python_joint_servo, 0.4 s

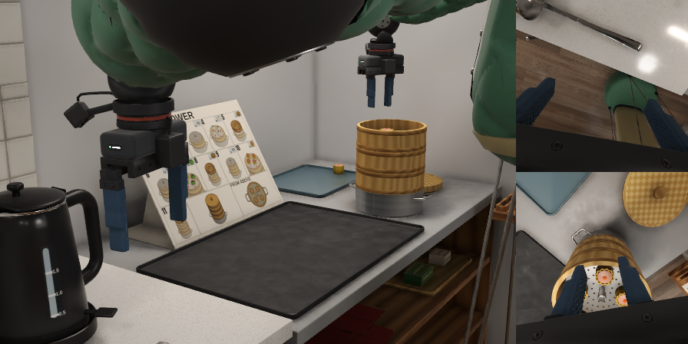R joints 45 96 -65 111 87 -70 57, 531 -678 260, 1 0 -100, -63 -77 -1, 39. L joints 40 83 -57 136 74 -82 52, 479 408 265, 0 0 -100, 0 -100 0, 110. Torso joints 945. Base. Camera 3 1055 529, 44 -86 -25, -89 -45 -1
right.servo_j([0.789, 1.669, -1.135, 1.944, 1.510, -1.217, 0.989])
right.gripper.move(0.039)
left.servo_j([0.691, 1.451, -0.995, 2.374, 1.287, -1.431, 0.914])
left.gripper.move(0.110)
torso.move(0.945)
base.move(0.000, 0.000, 0.000)

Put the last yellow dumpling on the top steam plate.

right.servo_j([0.774, 1.520, -1.116, 1.650, 1.505, -1.225, 0.821])
left.servo_j([0.690, 1.454, -0.995, 2.377, 1.287, -1.429, 0.915])
